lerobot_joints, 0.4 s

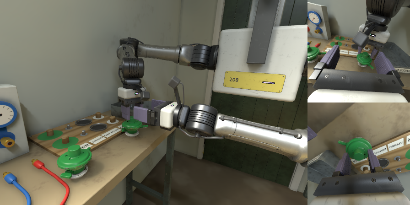R joints 109 72 -121 122 88 -76 154, 412 -366 90, 0 0 -100, 96 -27 0, 46. L joints 60 3 -81 87 113 -8 127, 453 -270 141, 5 -100 0, -100 -5 0, 94. Torso joints 256. Base. Camera 842 -6 294, -82 -51 -27, -53 84 4
{"right_j1.pos": 109.0, "right_j2.pos": 71.6, "right_j3.pos": -121.5, "right_j4.pos": 121.6, "right_j5.pos": 88.0, "right_j6.pos": -75.7, "right_j7.pos": 154.5, "right_grip.pos": 49, "left_j1.pos": 59.9, "left_j2.pos": 2.5, "left_j3.pos": -81.3, "left_j4.pos": 87.1, "left_j5.pos": 112.8, "left_j6.pos": -7.9, "left_j7.pos": 126.9, "left_grip.pos": 100, "t1.pos": 256.1, "forward.pos": 0.0, "left.pos": 0.0, "turn_left.pos": 0.0}

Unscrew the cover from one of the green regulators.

{"right_j1.pos": 106.9, "right_j2.pos": 71.4, "right_j3.pos": -121.9, "right_j4.pos": 121.1, "right_j5.pos": 86.3, "right_j6.pos": -73.9, "right_j7.pos": 154.7, "right_grip.pos": 6, "left_j1.pos": 59.8, "left_j2.pos": 2.5, "left_j3.pos": -81.3, "left_j4.pos": 87.1, "left_j5.pos": 112.8, "left_j6.pos": -8.0, "left_j7.pos": 126.8, "left_grip.pos": 100, "t1.pos": 256.2, "forward.pos": 0.0, "left.pos": 0.0, "turn_left.pos": 0.0}
